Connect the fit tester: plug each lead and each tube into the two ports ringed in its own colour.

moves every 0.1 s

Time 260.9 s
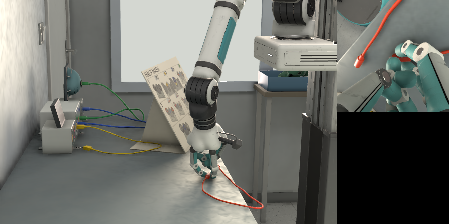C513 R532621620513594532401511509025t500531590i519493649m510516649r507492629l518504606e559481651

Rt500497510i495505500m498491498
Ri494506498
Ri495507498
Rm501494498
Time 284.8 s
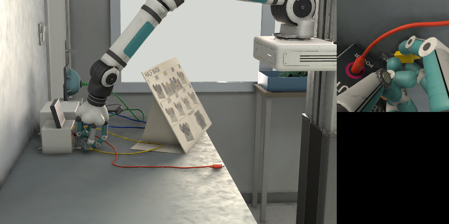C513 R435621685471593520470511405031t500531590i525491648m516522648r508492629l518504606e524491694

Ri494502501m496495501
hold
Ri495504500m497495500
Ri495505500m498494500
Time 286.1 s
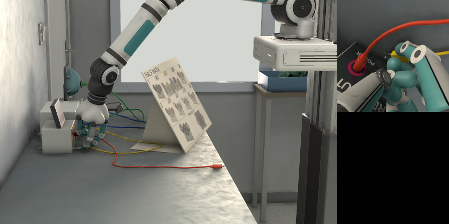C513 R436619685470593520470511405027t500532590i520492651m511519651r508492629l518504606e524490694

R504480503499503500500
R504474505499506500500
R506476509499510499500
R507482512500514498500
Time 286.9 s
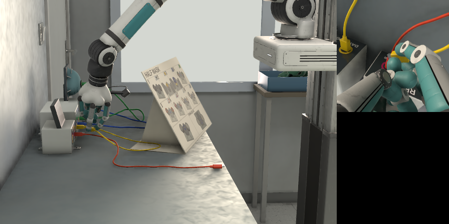C513 R440606692480594526441510420027t500532590i520492651m511519651r508492629l518504606e527480697

R504496507500509499500
R503497505500505500500
R502498503500502500500
hold
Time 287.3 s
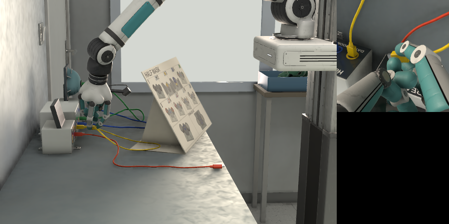C513 R441605694483595528435510425027t500532591i520492651m511519651r508492629l518504606e527480698

hold
hold
R501499503499502500500
R501499505499504500500
R500499508499506500500
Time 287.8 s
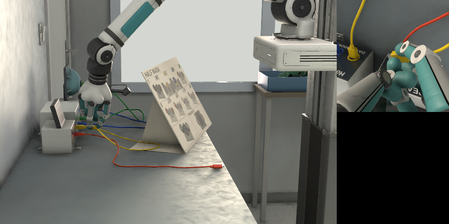C513 R441606694484595527433510426027t500532590i520492651m511519651r508492629l518504606e526480698

R500499511499509500500
R501499515499512499500
R501499517498514499500
R500499519498516499500
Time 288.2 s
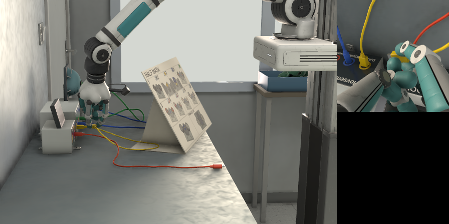C513 R441606699488595528424510436027t500532591i520492651m511519651r508492629l518504606e525482701

R500499520498518500500
R501502521497518500500
R501504520497517499500
R501509518496515499500
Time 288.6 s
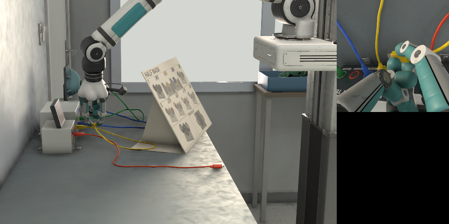C513 R441607707496596526410508458027t500531590i520492651m511519651r508492629l518504606e523485706

R501514515495512500500
R501518510494507500500
R501519505495503500500
R502518503496501500500
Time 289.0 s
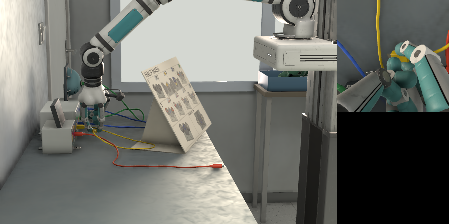C513 R441613712501598519405506471027t500532591i520492651m511519651r508492629l518504606e521490710

R501514502
R501510501499500501500
R501508500
hold
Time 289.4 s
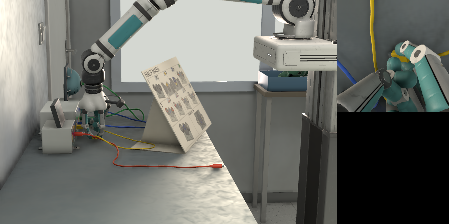C513 R441620712500599517404505472027t500531590i520492651m511519651r508492629l518504606e520494710

R501501501
hold
hold
Ri506499500m504504500
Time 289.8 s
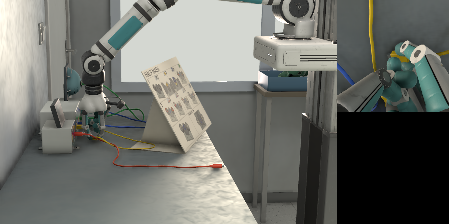C513 R441620712500599517404505472027t500532591i520492651m511519651r508492629l518504606e520494710

hold
Ri506499500m504504500
Ri506499500m505504500
Ri503499500m502502500
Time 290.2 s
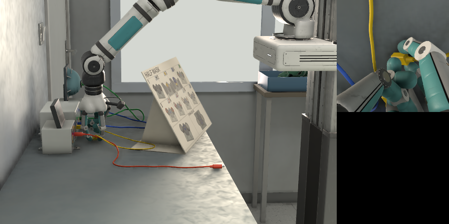C513 R441620712500599517404505472031t500531590i526491651m515523651r508492629l518504606e520494710

Ri503499499m502503499
Ri504499499m503503499
Ri505499499m504504499
Ri504500499m503502499
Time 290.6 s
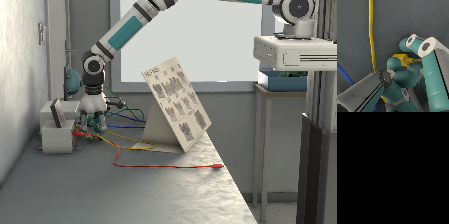C513 R441620712500599517404505472034t500532590i530490650m518526650r508492629l518504606e520494710

Ri501500499m501501499
Ri499501498m500499498
Rm499499498
Ri498501498m499498498
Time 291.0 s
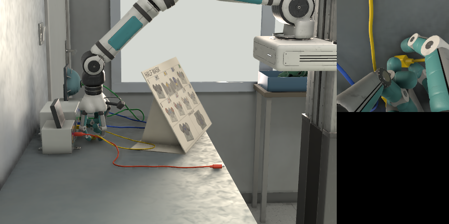C513 R441620712500599517404505472034t500532591i530490648m519526648r508492629l518504606e520494710

hold
hold
hold
R501499500499499500500
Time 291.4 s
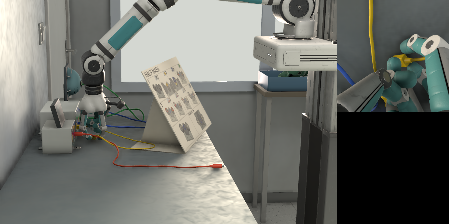C513 R441620712500599517404505472033t500532590i528491647m518525647r508492629l518504606e520494710

R500499500498498500500
R500499499496497500500
R500498499494495501500
R499498498493494501500
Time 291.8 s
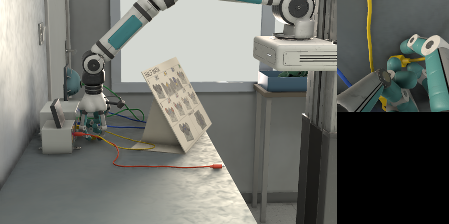C513 R440620711500599513405504468033t500532591i528491647m518525647r508492629l518504606e520493712

R499499498492493500500
R499500498492493500500
R499499498493495500500
R500499498496496500500
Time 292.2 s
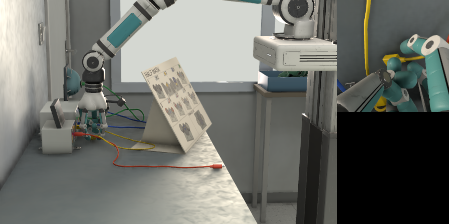C513 R439620710498600500409499458033t500531590i528491647m518525647r508492629l518504606e520493714

R500499499497497500500
hold
hold
hold
Ri494502501m496495501
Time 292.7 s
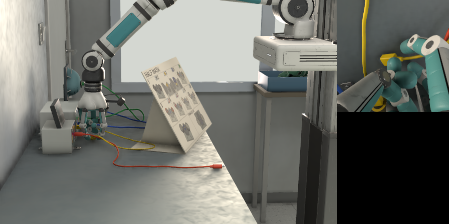C513 R439620709499600498410498456033t500532591i528491647m518525647r508492629l518504606e520493715

hold
hold
Ri494502501m496495501
Ri494502500m496495500
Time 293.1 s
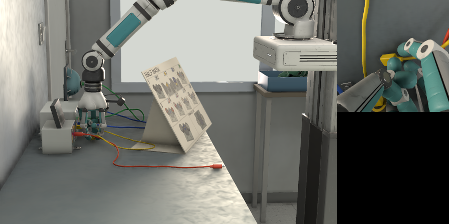C513 R439620709499600498410498456029t500531590i523493648m515520648r508492629l518504606e520493715

Ri494502500m496495500
Ri492503498m495493498
Ri491503497m495493497
Ri491503497m494492497
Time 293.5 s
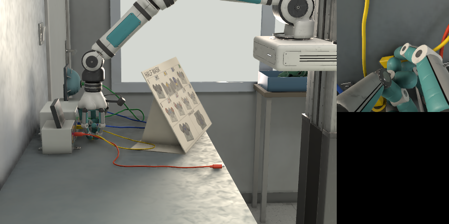C513 R439620709499600498410498456024t500532591i515495647m509514648r508492629l518504606e520493715

Ri491503496m495492496
Ri491505495m496491496
Rm498491496
hold
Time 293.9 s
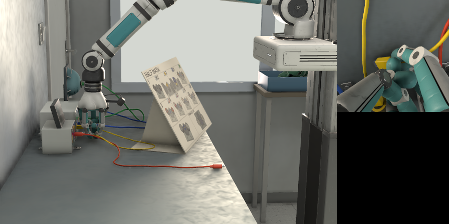C513 R439620709499600498410498456021t500531590i512494647m505511646r507492629l518504606e520493715

Ri492505496
hold
hold
R502498501
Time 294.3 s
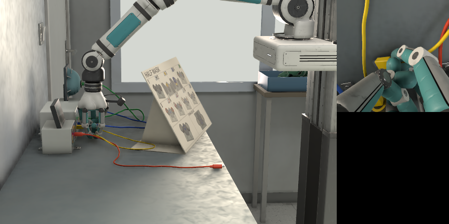C513 R439620709499600498410498456021t500532591i511494647m505511646r507491629l518504606e520493715

R502495499501500500500
R503492497502499500500
R504488494503497501500
R505485492505495501500
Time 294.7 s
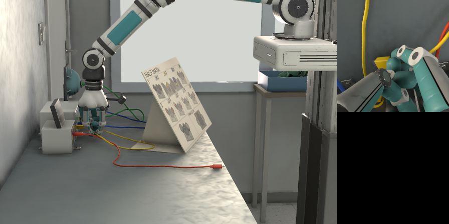C513 R440618708498600500411499454020t500531590i511494647m505511646r507491629l518504606e521490713

R505483491507492501500
R504483492508490501500
R503484494507488501500
R503485495507488502500
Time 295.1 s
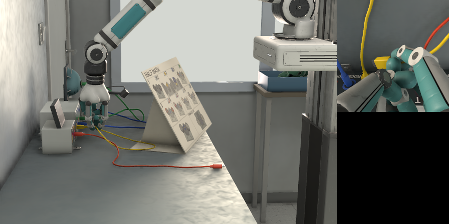C513 R441612705496599510417502444021t500532590i511494647m505511646r507491629l518504606e523484709

R503487496506490502500
R503489497505492501500m499492497
R502492499504494501500
R502494499503496501500
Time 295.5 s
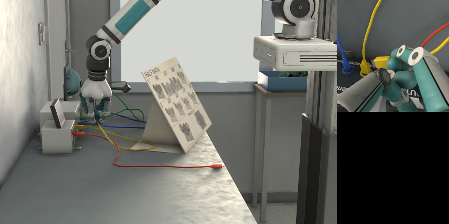C513 R442606703492598518427506432020t500531591i511494647m505510646r507491629l518504606e525480706

hold
hold
hold
R501498501
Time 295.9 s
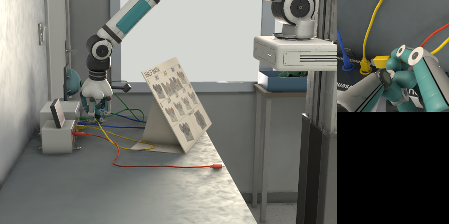C513 R442606703491598519428507431020t500532590i511494647m504510646r507491629l518504606e525479705

R501497501500499500500
R501497499500497500500
R501498497500495500500
R502499494501491500500
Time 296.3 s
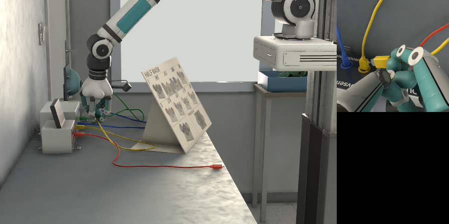C513 R442605702490598519431507428020t500532591i511494647m504510646r507491629l518504606e526478705

R502499492502487499500
R502499488503482499500
R502500485504478500500
R502501484504476500500m500493497
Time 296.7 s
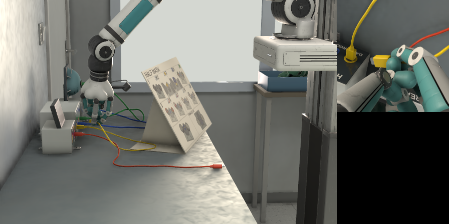C513 R442606697486597520451511413020t500531590i511494647m504510646r507491629l518504606e527478701

R502502484504475500500
R502504484504474501500
R501505485504474501500
R501507486504474501500
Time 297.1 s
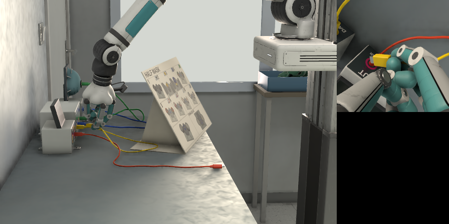C513 R442607690479596520482516403020t500532591i511494647m504510646r507491629l518504606e528477698

R500508486503474502500
R500509488503476502500
R500509489503477502500
R500508491502480502500
